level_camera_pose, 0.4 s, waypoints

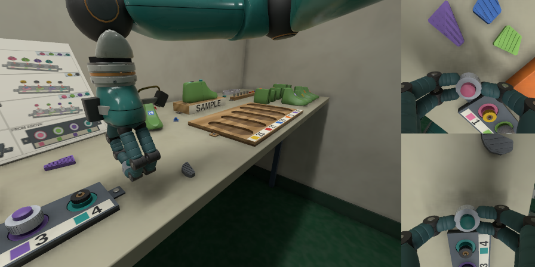R -121 174 258, 1 100 1, 73 0 -68, 24, tips 0 -23 129, 12 18 131, -12 17 131. L -372 173 24, 1 100 0, -10 0 100, 24, tips 0 23 128, 12 -18 130, -12 -18 131. Base. Head -52 22. Camera 1055, 0 37 93, 100 0 0
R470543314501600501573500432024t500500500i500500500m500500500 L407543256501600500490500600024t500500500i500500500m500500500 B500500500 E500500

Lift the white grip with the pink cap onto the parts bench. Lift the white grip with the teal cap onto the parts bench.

R472550317501600501573500432009t500510495i500488494m500490495 L404550254500600500490500600009t500491496i500509495m500509495
